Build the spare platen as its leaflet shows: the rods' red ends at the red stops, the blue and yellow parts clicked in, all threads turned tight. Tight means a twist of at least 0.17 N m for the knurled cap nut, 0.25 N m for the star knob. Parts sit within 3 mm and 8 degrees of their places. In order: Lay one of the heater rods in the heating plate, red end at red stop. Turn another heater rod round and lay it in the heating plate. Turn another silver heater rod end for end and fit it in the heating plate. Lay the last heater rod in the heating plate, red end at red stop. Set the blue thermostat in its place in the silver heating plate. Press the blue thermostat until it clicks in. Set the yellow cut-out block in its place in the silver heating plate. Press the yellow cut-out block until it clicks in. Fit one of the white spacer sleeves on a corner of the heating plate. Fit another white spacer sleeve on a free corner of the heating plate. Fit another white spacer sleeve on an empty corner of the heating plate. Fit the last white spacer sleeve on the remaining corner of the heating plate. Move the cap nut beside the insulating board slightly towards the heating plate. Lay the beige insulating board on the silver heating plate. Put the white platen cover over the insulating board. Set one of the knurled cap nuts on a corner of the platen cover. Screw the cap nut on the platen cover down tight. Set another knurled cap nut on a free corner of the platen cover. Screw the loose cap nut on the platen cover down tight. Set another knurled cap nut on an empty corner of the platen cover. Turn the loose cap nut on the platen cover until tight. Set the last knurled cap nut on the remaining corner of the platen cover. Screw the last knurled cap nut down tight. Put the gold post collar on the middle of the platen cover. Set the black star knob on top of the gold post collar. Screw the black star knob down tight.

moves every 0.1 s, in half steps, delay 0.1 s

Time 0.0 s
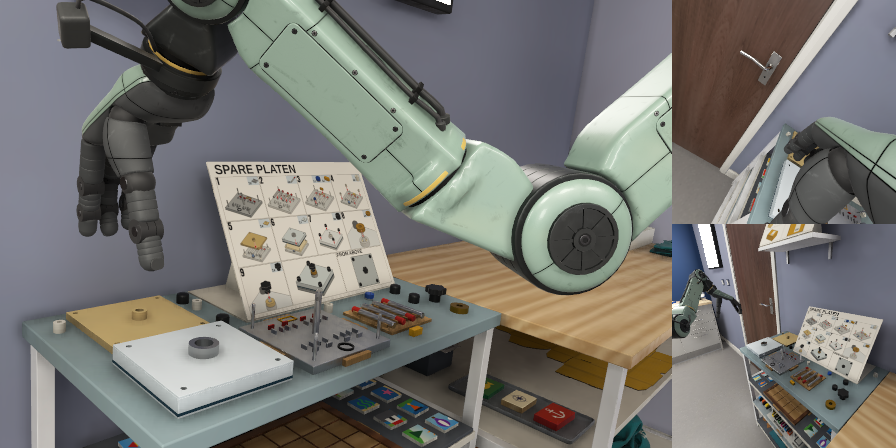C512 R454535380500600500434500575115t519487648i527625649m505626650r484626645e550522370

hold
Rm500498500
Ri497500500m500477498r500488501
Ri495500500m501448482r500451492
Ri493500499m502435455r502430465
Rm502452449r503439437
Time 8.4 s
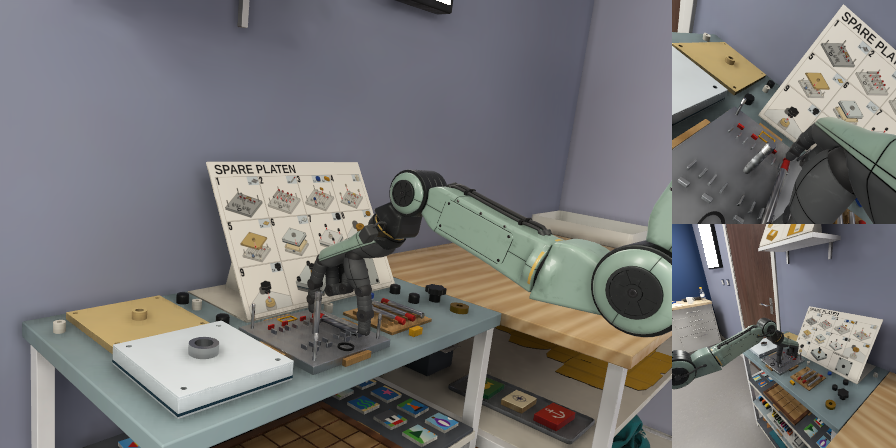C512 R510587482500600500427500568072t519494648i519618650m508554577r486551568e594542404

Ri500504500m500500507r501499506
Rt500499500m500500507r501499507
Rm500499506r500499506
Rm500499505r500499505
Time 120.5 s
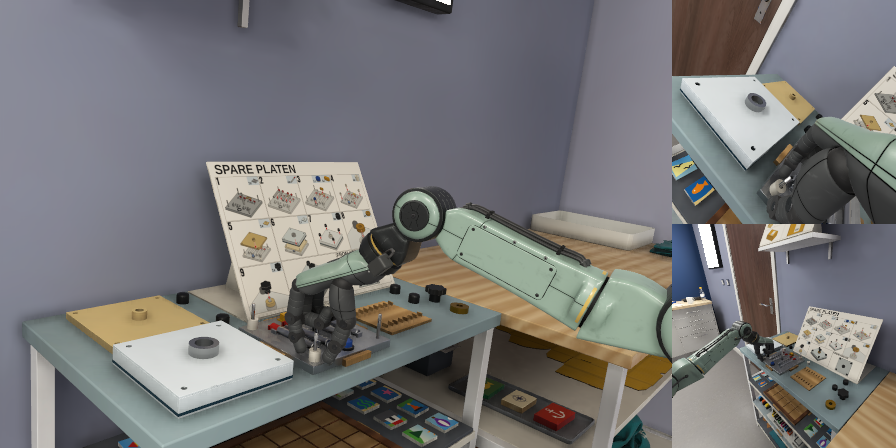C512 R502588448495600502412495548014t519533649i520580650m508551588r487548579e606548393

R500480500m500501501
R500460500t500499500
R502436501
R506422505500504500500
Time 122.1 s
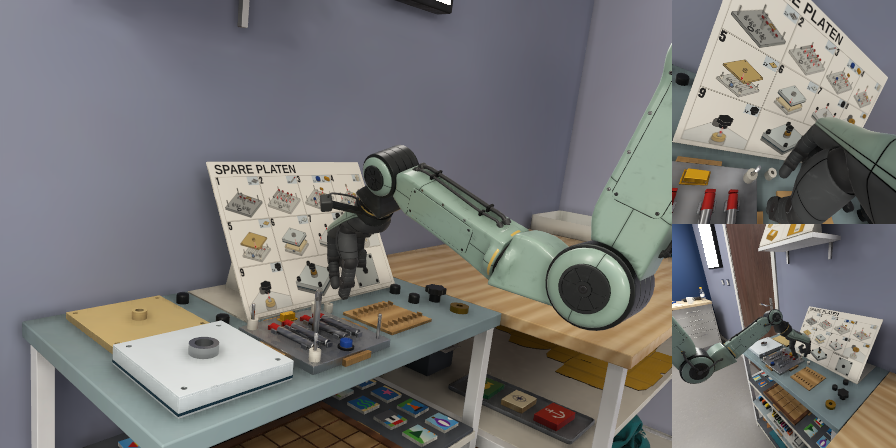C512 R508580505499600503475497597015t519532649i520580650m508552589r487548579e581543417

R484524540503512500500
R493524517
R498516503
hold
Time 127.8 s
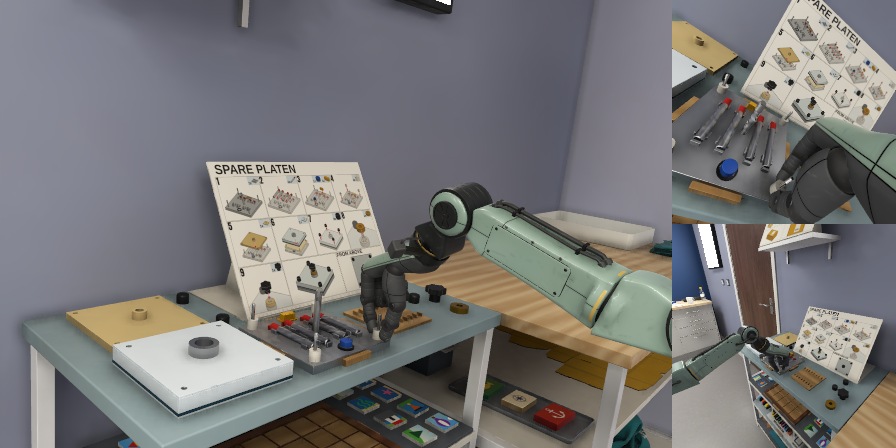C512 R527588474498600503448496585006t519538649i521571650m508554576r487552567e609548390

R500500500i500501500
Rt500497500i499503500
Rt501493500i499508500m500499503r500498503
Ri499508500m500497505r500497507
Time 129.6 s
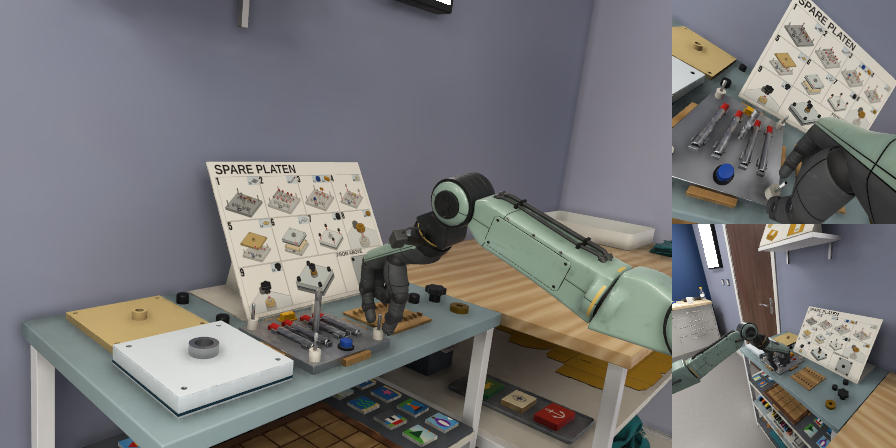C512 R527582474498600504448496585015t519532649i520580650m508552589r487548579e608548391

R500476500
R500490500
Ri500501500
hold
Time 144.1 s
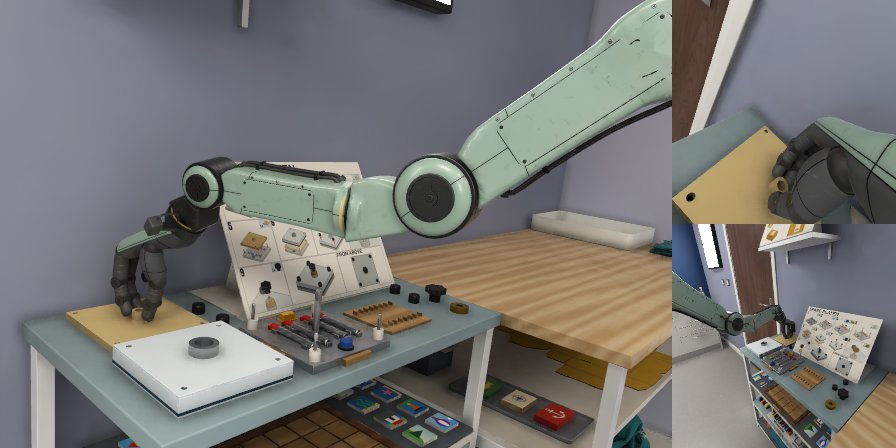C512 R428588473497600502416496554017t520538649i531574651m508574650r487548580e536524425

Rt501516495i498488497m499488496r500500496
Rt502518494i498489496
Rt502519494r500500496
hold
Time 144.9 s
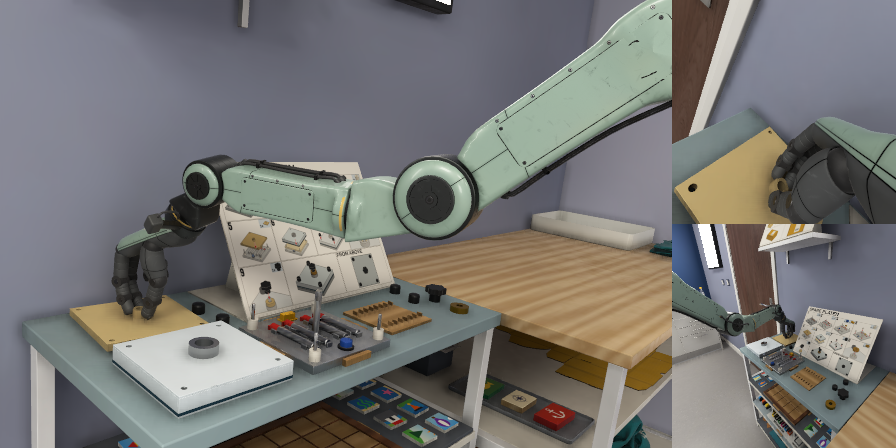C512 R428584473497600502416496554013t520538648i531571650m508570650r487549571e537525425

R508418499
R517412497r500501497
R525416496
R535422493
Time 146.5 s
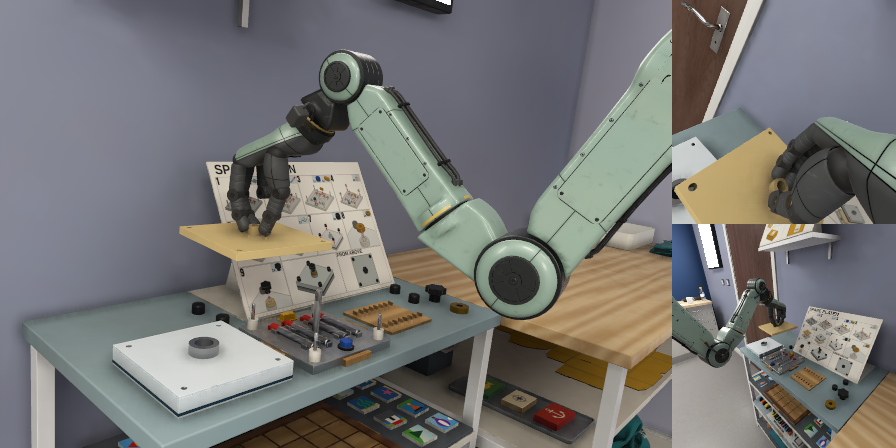C512 R479547465496600502416495554013t520538648i531571650m508570650r486552568e566546417

R580524516
R574534524
R567542531498500499500
R552550530t499518494
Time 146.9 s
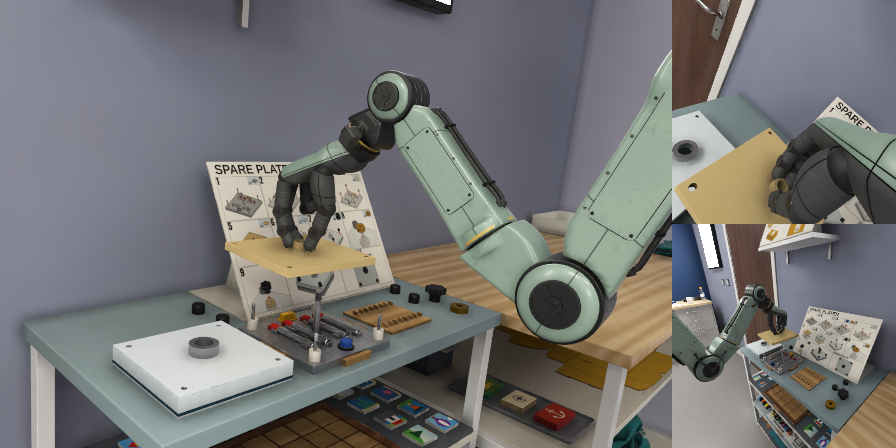C512 R495554469496600502416496554013t520538648i531571650m508570650r486552568e579551414

R537552527
R520544517
R507530507
R502514501
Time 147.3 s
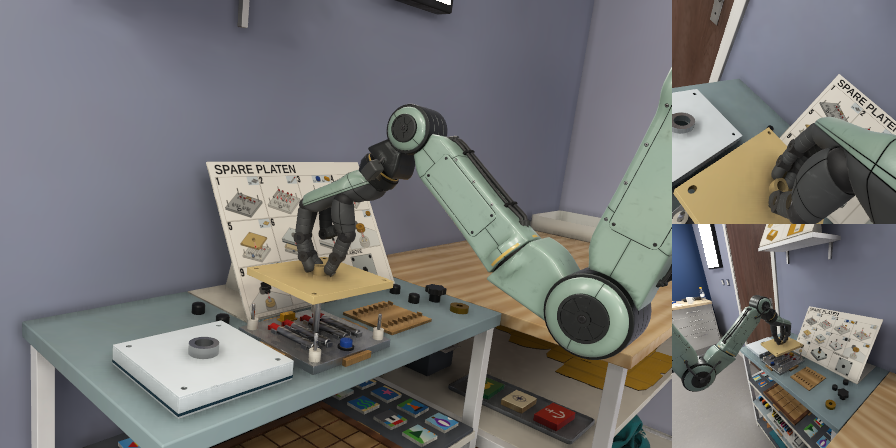C512 R501564473497600501416496554013t520538648i531571650m508570650r486552568e585553412

hold
hold
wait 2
R500504500502492501500
R501508498500486503500
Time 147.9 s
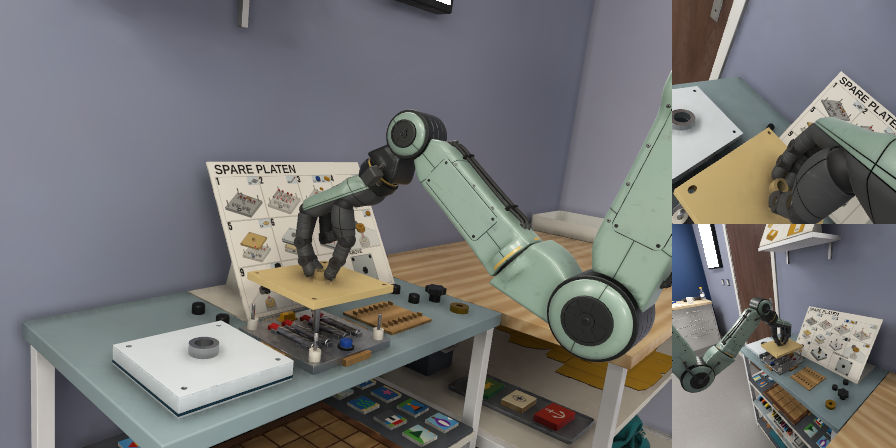C512 R501564473497600502416496554013t520538648i531571650m508570650r486552568e586553411

R501510498500490503500
R500510500
R500510500
R500510500
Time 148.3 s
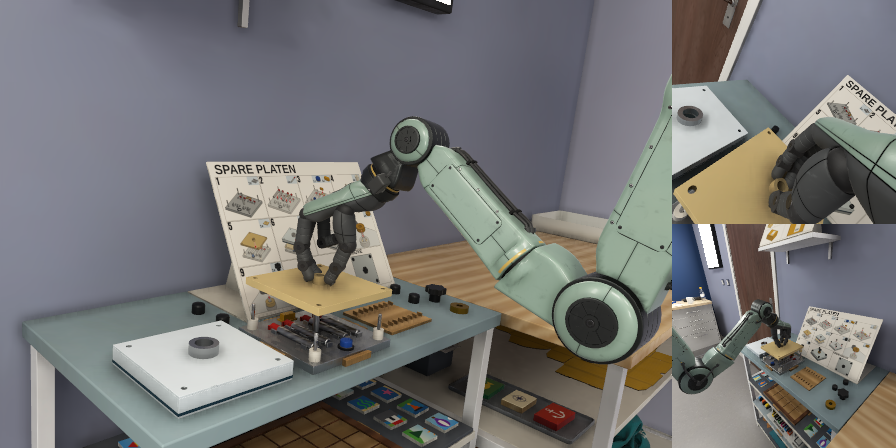C512 R501567473495600502413495548013t520538648i531571650m508570650r486552568e587554410

hold
hold
hold
hold
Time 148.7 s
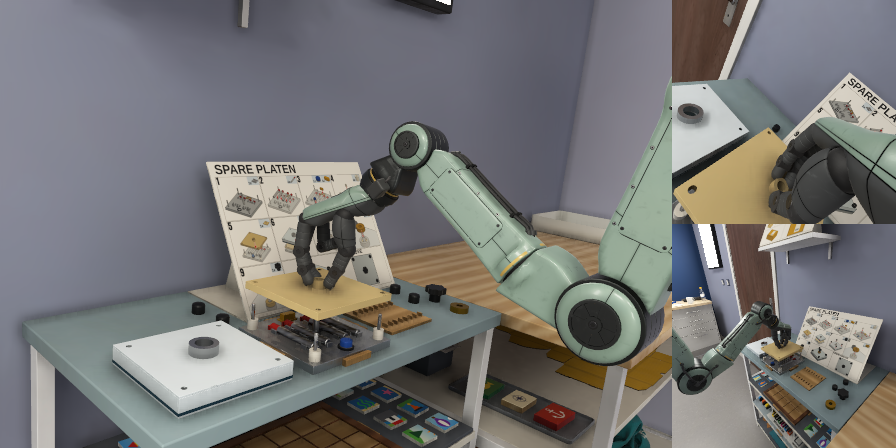C512 R501568473495600502413495548013t520538648i531571650m508570650r486552568e587554410

hold
R501498498
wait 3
R500508500
R500516500t499518495
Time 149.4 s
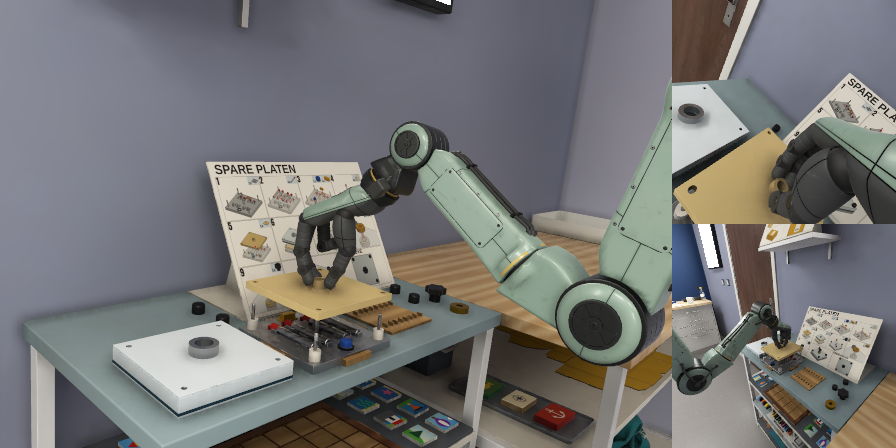C512 R501569473495600502413495548013t520538648i531571650m508570650r486552568e588554410

R501522498
R501522498
R500514500
hold
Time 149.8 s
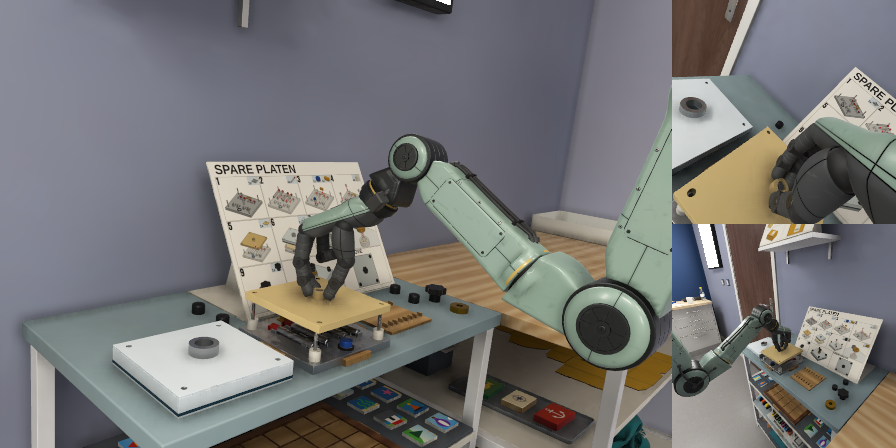C512 R501573473495600502413495548013t519538649i531570650m508570650r486552568e589554408

R500500500
hold
hold
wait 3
R500500500500502497500
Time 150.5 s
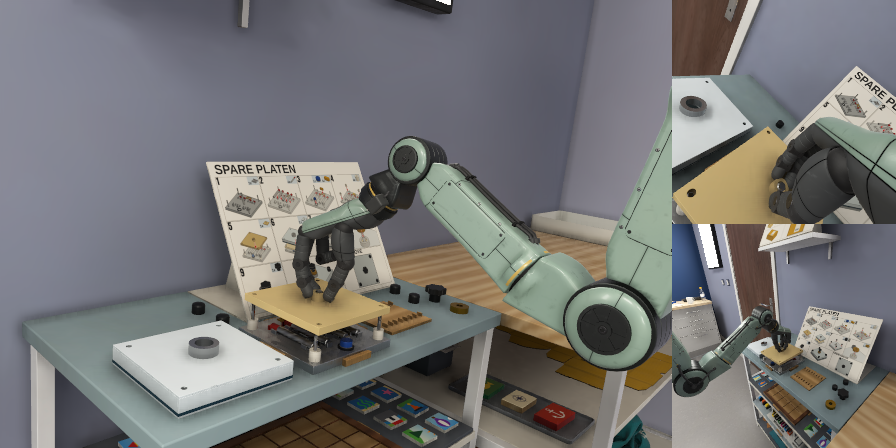C512 R501573473495600502413495548013t519538649i531570650m508570650r486552568e589554408

R499504502498504496500
R497508500497504498500
R500512500
R500508500
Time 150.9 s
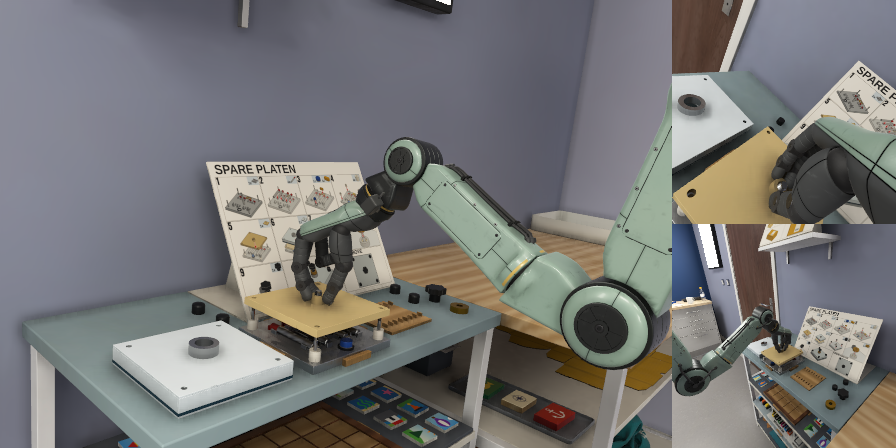C512 R501575473497600500414497551013t519538649i531570650m508570650r486552568e589554409

hold
hold
R500512500
R500524500
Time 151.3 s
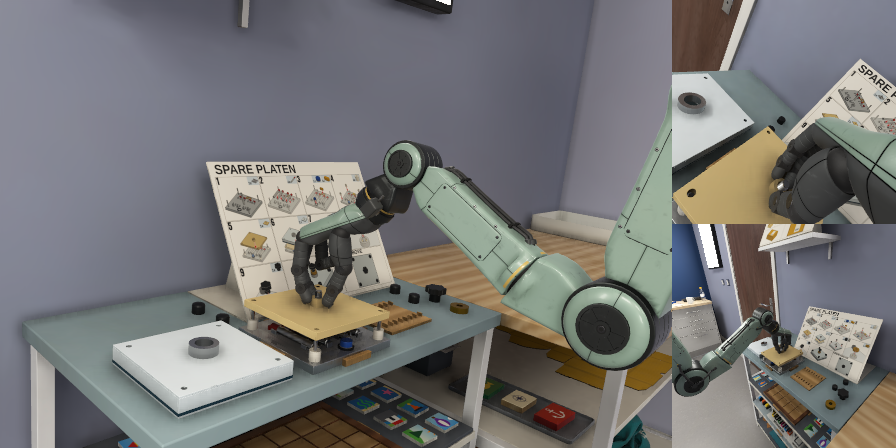C512 R501577473497600500414497551013t519538649i531570650m508570650r486552568e589554408

R501524498
R501516498t500514496i499493498m500493497
R501510498t500505499i500498499m500498499
Rt500499500i500501500m500501500
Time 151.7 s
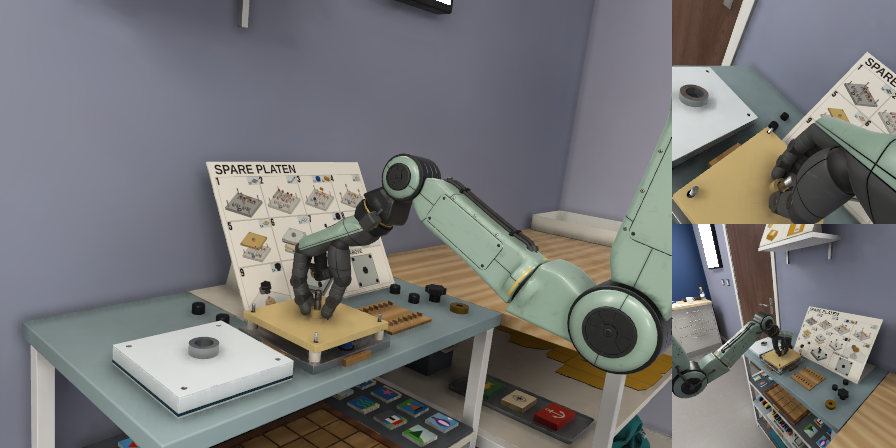C512 R501581473497600500414497551014t519538649i531571650m508571650r486552568e590555407

hold
Rt500499500i499501500m500501500
hold
Rt500497500i500503500m500503500
Rt500493499i500508499m500508499r500498503
Rt500491499i500513499m500513499r501497507
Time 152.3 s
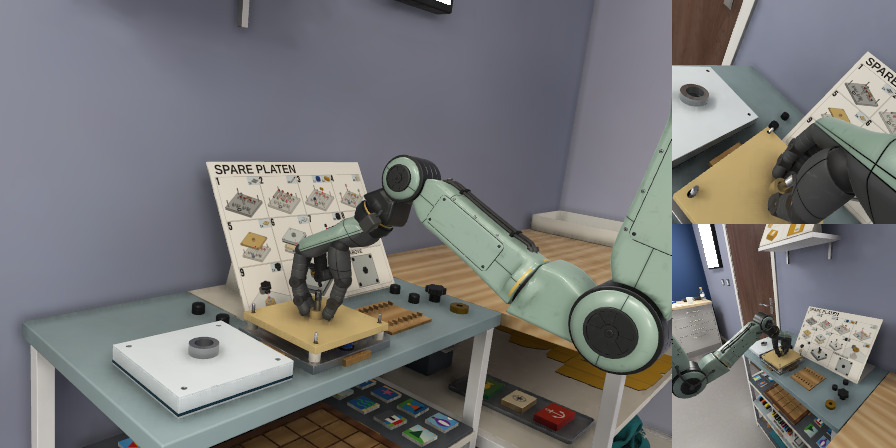C512 R501581473497600500414497551023t519533649i531575650m508575650r486552568e590555407

Rt500494500i500509500m500510500r501497508
Rt501498500m500504500r501498508
hold
Ri500499500m500499500r500500503
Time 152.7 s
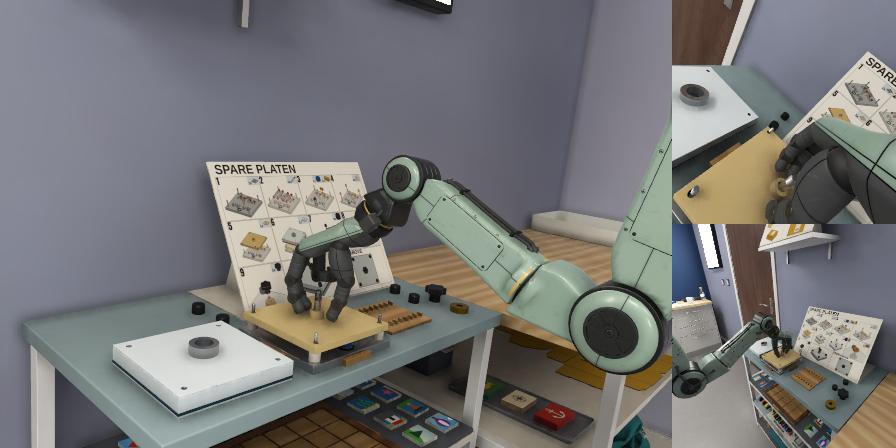C512 R501581473497600500414497551037t520528648i531584650m508584649r487548579e590555407

Rr500500502
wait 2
R500482500
R500462500t500497500i500503500m500503500
R498436499t500494500i500506500m500506500
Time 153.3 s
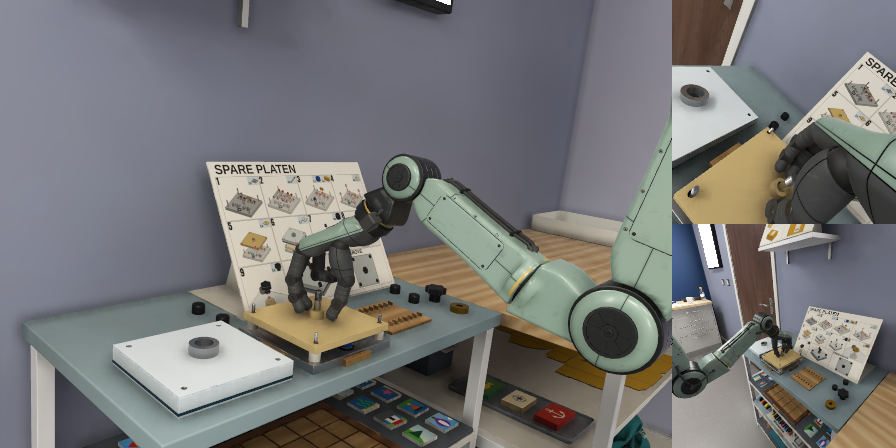C512 R501578473497600500414497551037t520528648i531584650m508584650r487548580e589554408

R495422496t500491500i500509500m500509500
R483440483
R467470467501502498500
R444496445501504498500
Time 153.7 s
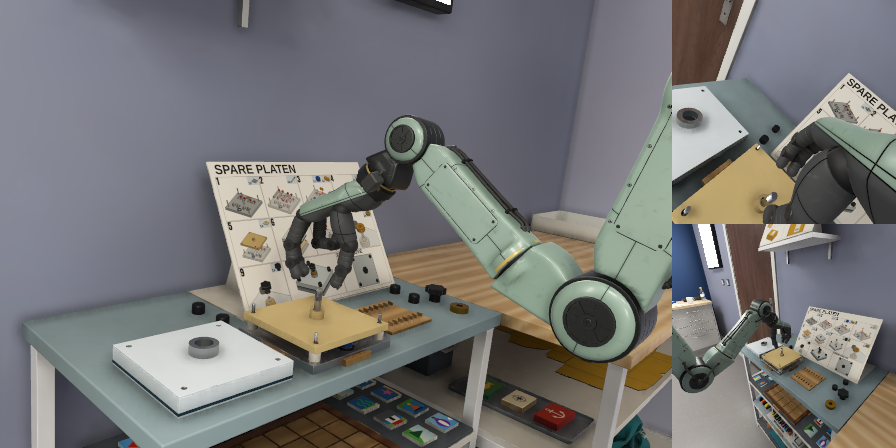C512 R497565469497600501414497551054t519519648i531593650m508593650r487548580e584553411

R427512427500504500500
R418522419500504500500
R414522418500504500500
R416522418499504502500
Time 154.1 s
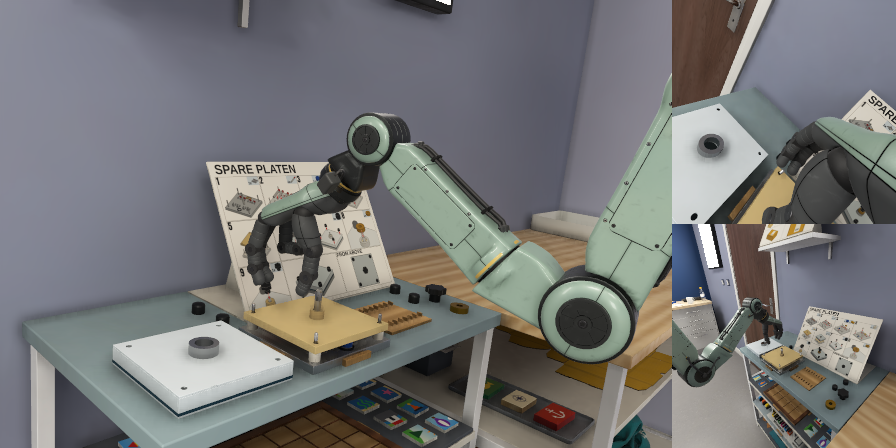C512 R482568454498600501416498554055t519519648i531593650m508593650r487548580e577552407

R420522420500504503500
R434526435500504503500
R451530452
R473530473
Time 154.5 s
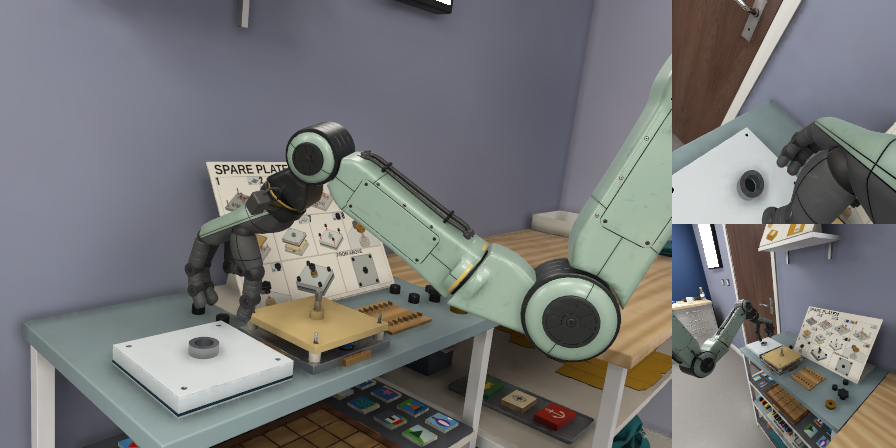C512 R465573439498600502418497557055t520519648i531593650m508593650r487548580e570550403

R493524490
R500514500
R502504501
hold
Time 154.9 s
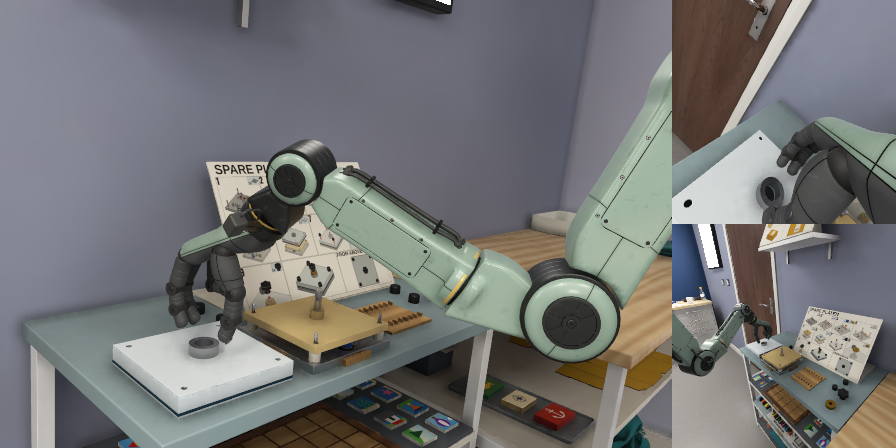C512 R463578436497600502418497556055t520519648i531593650m508593650r487548580e571550403

hold
hold
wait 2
R499500502
hold
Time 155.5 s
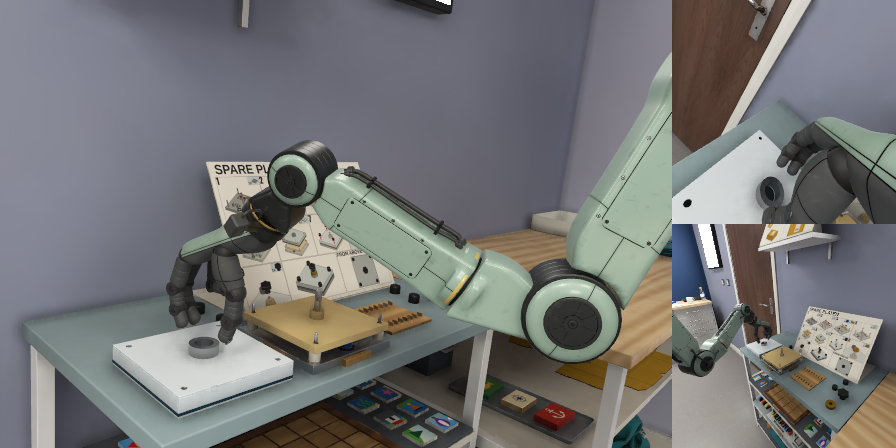C512 R463578436497600502418497556055t520519648i531593650m508593650r487548580e571550403

hold
hold
R502514501500502500500
R502528501t500503500i500498500m500499500
R501534498t500506500i500495500m500495500
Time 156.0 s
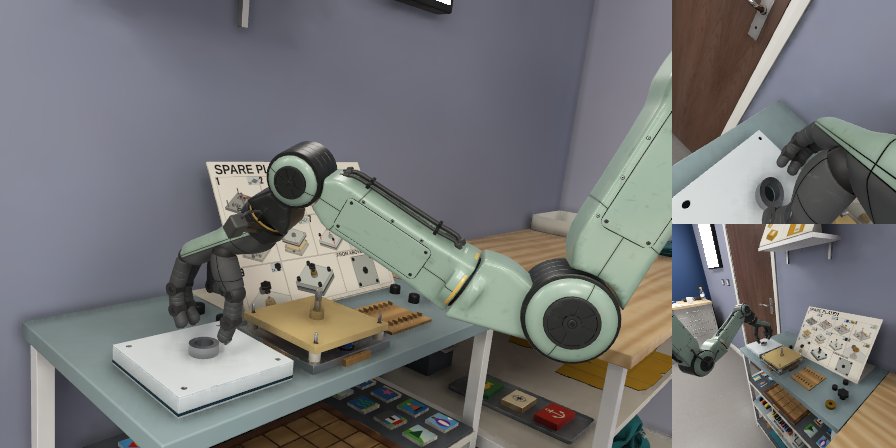C512 R463580437497600502418497557055t520519648i531593650m508593650r487548580e572551403

R500528500
R500516500i500495500m500495500
Rt500503500i500495500m500495500
Ri500495500
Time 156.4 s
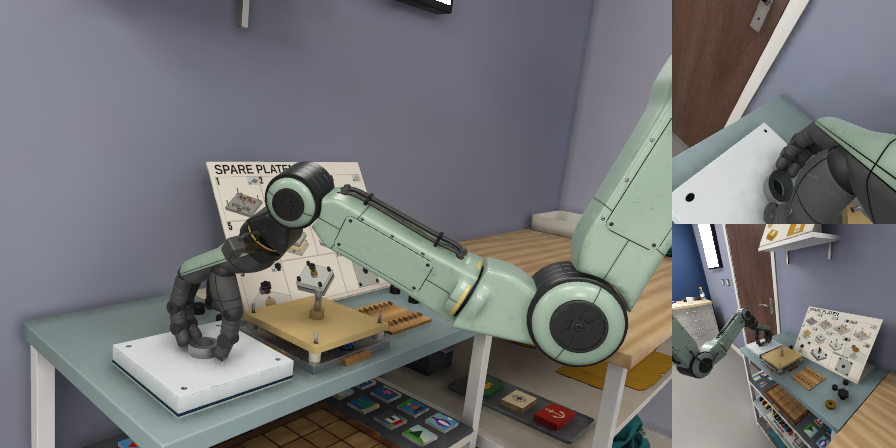C512 R463584437497600501418497557044t520524648i531587650m508588650r487548580e573551403

Rt500503500i500495500m500495500
Rt500503500i500495500m500495500
Rt500504500i500500499
Ri500501500m500501500
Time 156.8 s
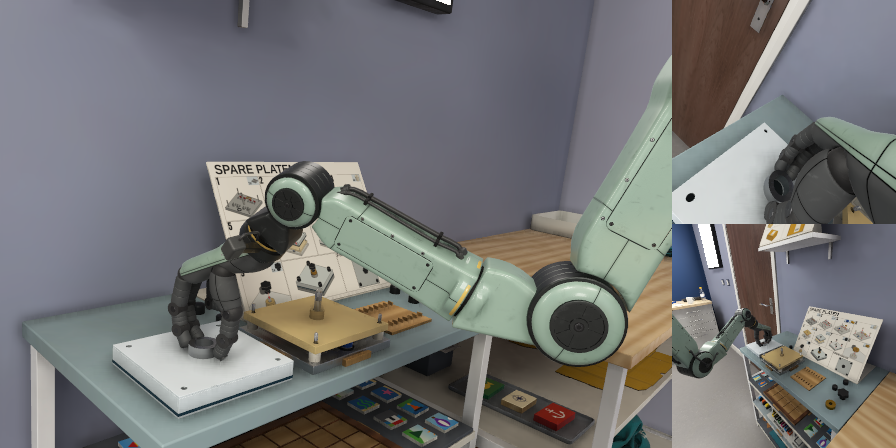C512 R463584437497600501418497557037t520526648i531583650m508583650r487548580e573551403

Rt500504500
Rt500504500
Rt500504500
Rt500504500
Rt500505499i500496499m500497499
Rt501517496i499490498m500492497r500501497
Rt502528491i498485496m500486495r500500496
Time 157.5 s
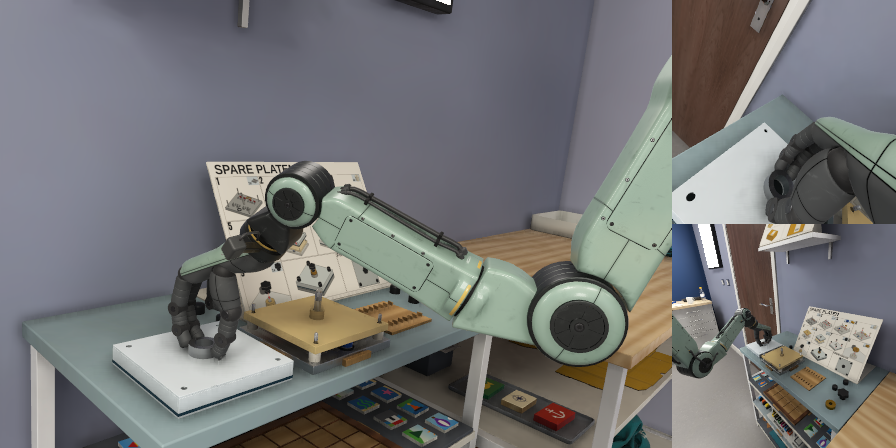C512 R463584437497600501418497557033t519531648i531583650m508583649r487549578e573551403

R500500500t503530490i498484496m499486495
R500484500t503530490m499486495r500500497
R502464501t503527492m499487496r500500497
R502438504t503528491m500487496r500500497
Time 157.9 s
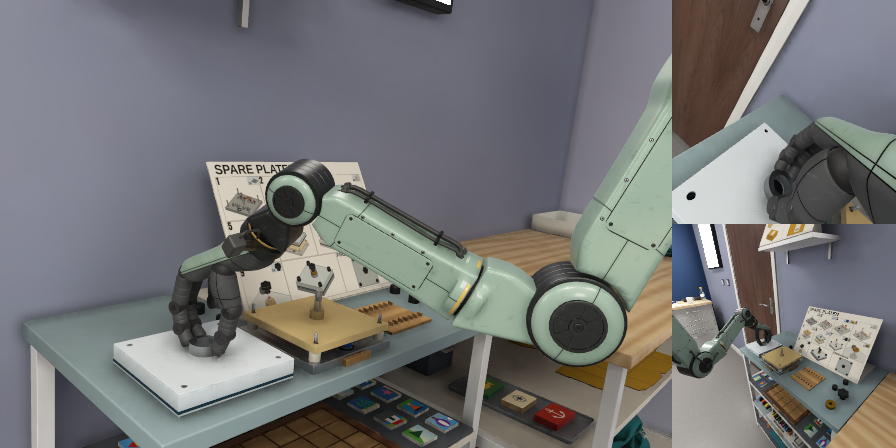C512 R463581437497600502418497557031t519532648i531583650m507582649r487549574e572551403

R509420509t503529490i498483495r500500497
R517416517t503530490m500487495r500501497
R527424527r500501497
R539440538
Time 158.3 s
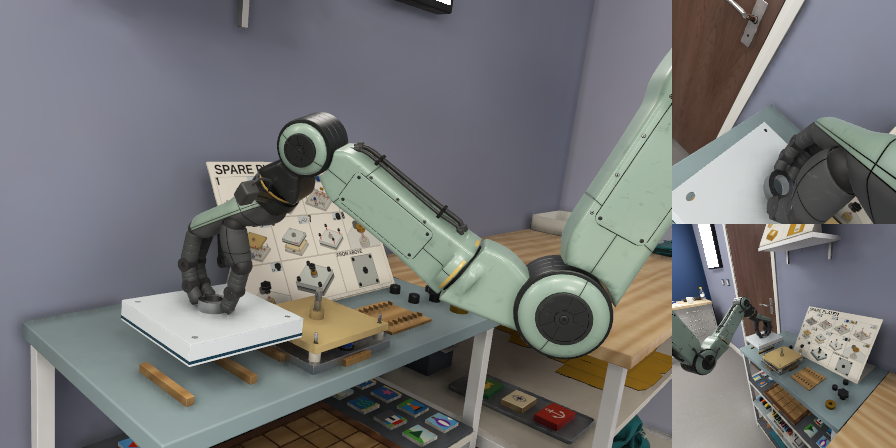C512 R467565440497600502418496557031t519532648i531582650m508581649r487549571e569550405

R548452547500498500500i498484496r500501497
R554466551
R557478554
R559488555r499502499
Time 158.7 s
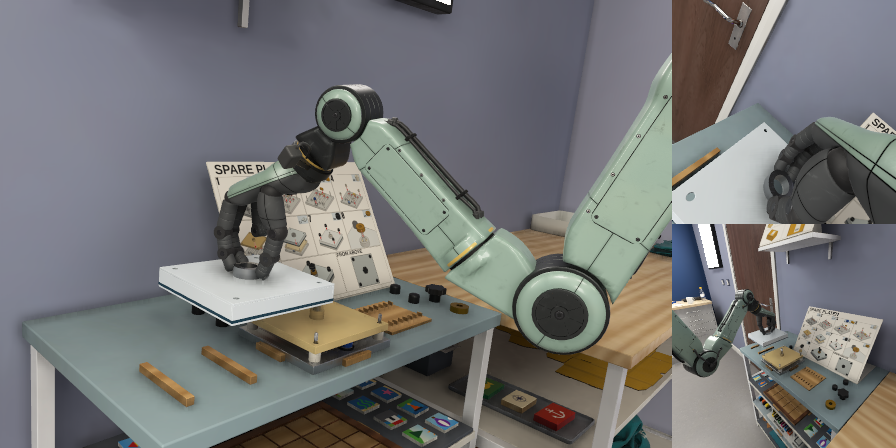C512 R479558451496600502417496556031t519532648i531582650m508581649r487550568e573550409

R558490557
R558490557
R559490555501498498500
R559490555
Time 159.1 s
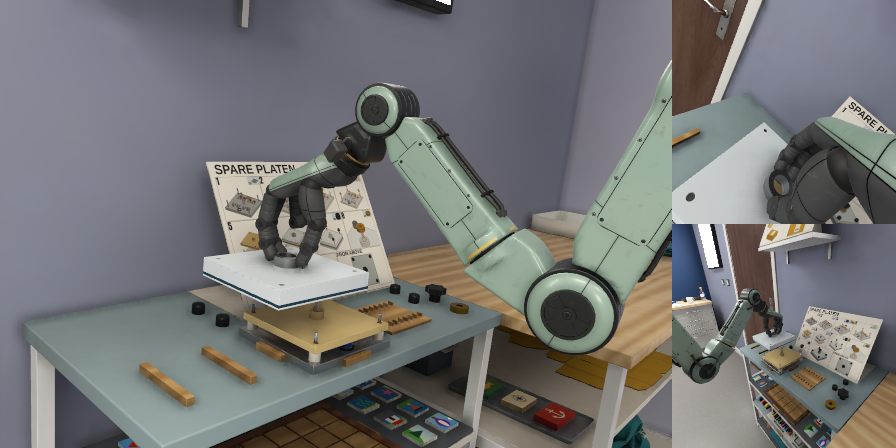C512 R492556464497600502417496556031t519532648i531582650m508581649r486552567e579552412

R556496553
R541514539498500499500
R525536523
R512556511
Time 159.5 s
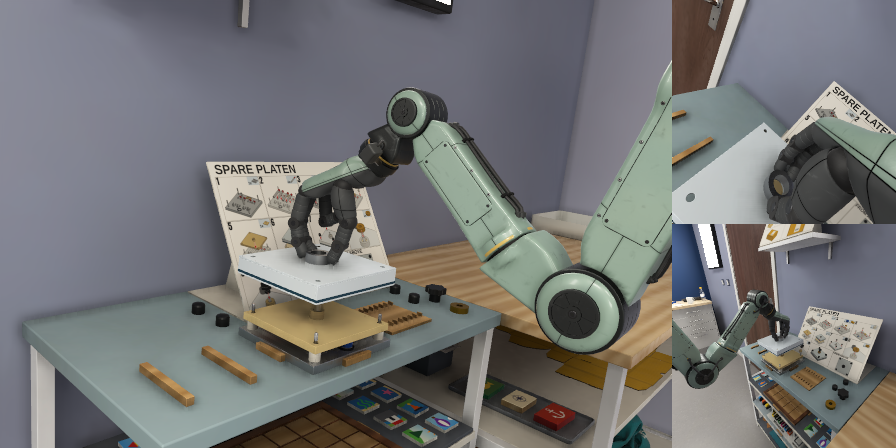C512 R501560472497600501417497555031t519532648i531582650m508581649r486552567e583553413

R503564502
R500550497
R500528497
R500512500
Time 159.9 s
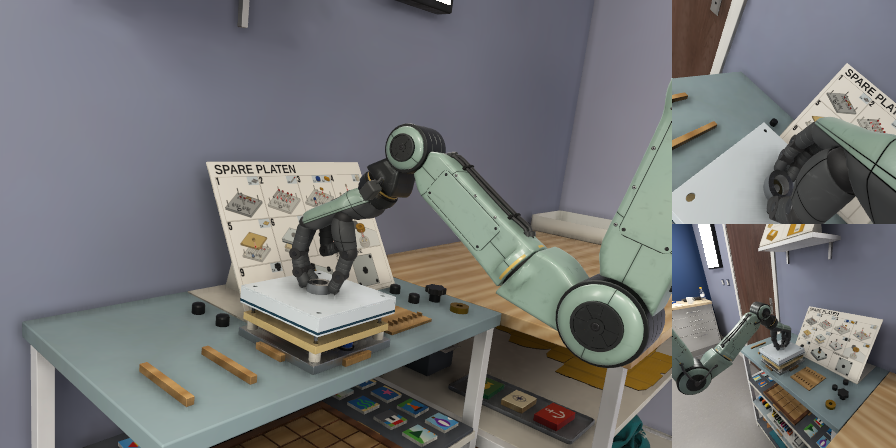C512 R501571473497600501417497555031t519532648i531582650m508581649r486552567e588554409

hold
hold
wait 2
R501504498502500501500
R501512498
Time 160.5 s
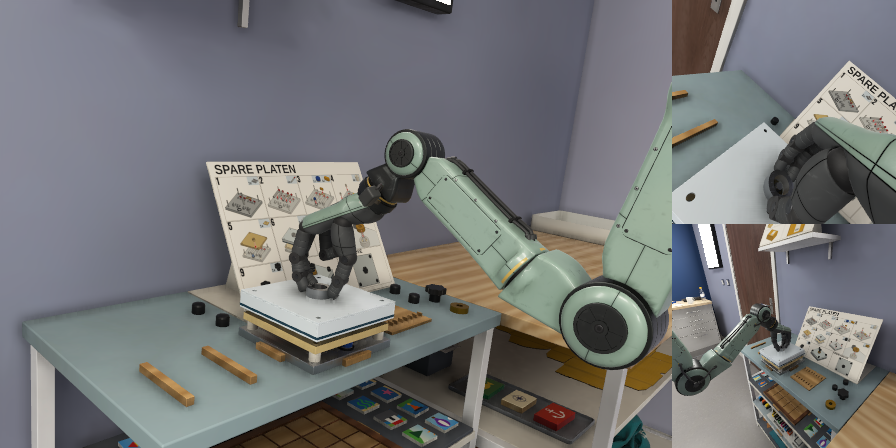C512 R501572473497600501417497555031t519532648i531582650m508581649r486552567e589554408

R500516500
R500516500
R500510500
hold
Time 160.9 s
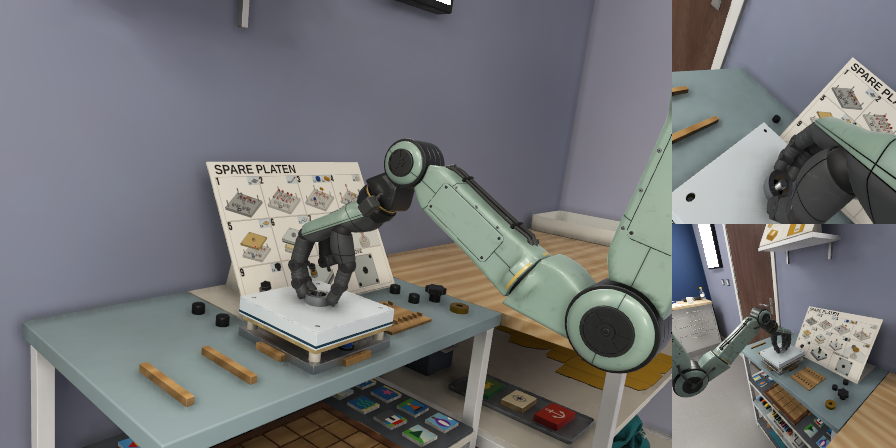C512 R501576473497600502417497555031t519532648i531582650m508581649r486552567e590555407

hold
R501502498
R503506500502502501500
R502508501
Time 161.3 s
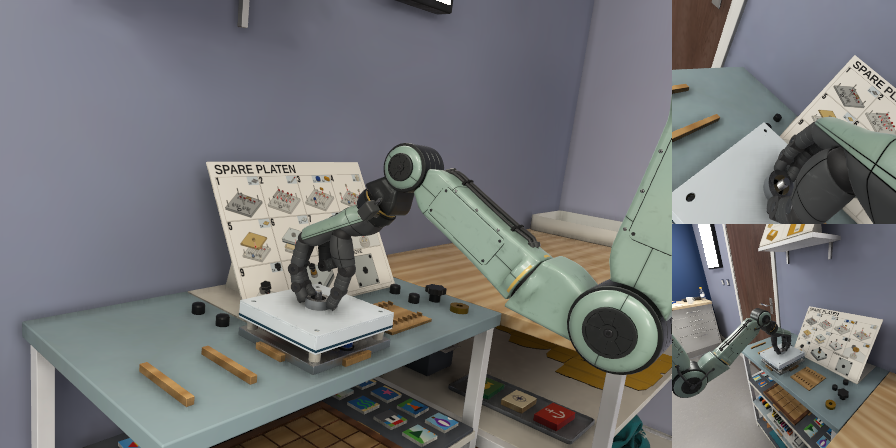C512 R501577473497600502417496556031t519532648i531582650m508581649r486552567e591555406

R500506500500500500500
R500504500
hold
Rt504530490i497483495
